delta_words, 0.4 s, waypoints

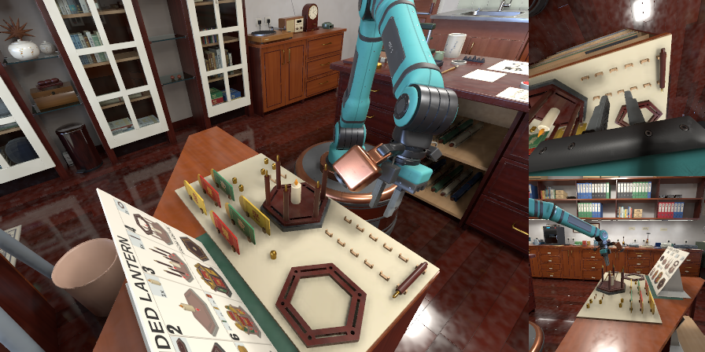R 244 422 446, -20 97 -12, 55 1 -83, 28. Base. Camera 546, -3 58 81, 100 5 0

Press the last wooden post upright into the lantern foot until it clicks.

R right 23 down 28 near 95 tipaway 17 ccw 2 tipright 25
